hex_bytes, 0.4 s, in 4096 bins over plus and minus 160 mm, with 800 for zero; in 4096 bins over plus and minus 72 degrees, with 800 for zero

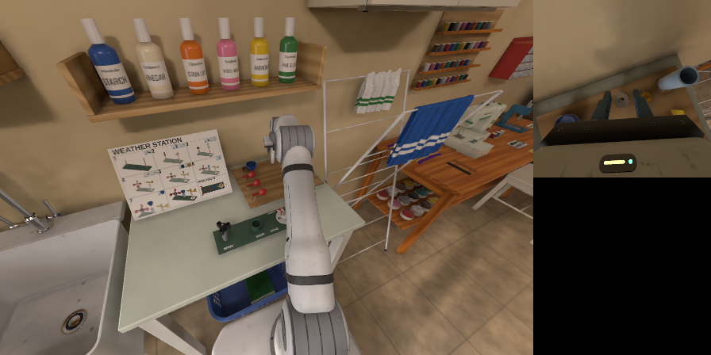R 35 571 901, -8 87 48, 99 0 16, 39. Base. Camera 660, 0 65 76, 100 0 0

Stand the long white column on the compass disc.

7FF7FD7F77FB7F180DFBB800800800
